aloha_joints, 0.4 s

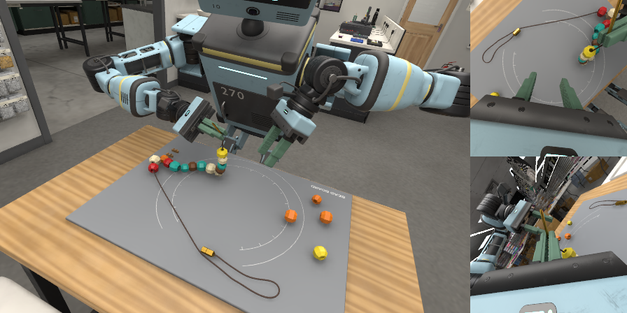R joints 105 38 -89 124 -22 -12 -45, 454 72 161, 28 96 1, 74 -21 -64, 4. L joints 147 62 -101 127 98 -67 10, 467 201 154, 30 -32 -90, -82 -57 -7, 48. Torso joints 327. Base. Camera 961 307 475, -78 -29 -56, -42 90 11
[2.569, 1.078, -1.762, 2.215, 1.704, -1.175, 0.169, 0.43, 1.837, 0.660, -1.554, 2.163, -0.381, -0.216, -0.784, 0.03, 0.327, 0.000, 0.000, 0.000]

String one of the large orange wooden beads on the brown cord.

[2.486, 1.022, -1.837, 2.029, 1.735, -1.425, -0.349, 0.43, 1.836, 0.659, -1.554, 2.163, -0.381, -0.216, -0.784, 0.00, 0.327, 0.000, 0.000, 0.000]
